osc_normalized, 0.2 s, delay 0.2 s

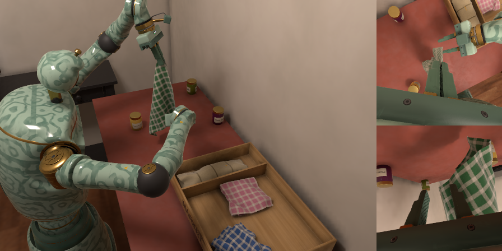R 558 -41 168, 17 80 -58, -98 20 0, 36. L 520 13 408, 30 -22 -93, -62 -79 -2, 2. Base. Camera 239 -1020 906, 28 75 -60, 93 -35 -1

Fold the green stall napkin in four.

[0.004, 0.004, -0.006, 0.000, 0.000, 0.000, 0.35, 0.000, 0.000, 0.000, 0.000, 0.000, 0.000, 0.98, 0.000, 0.000, 0.000]
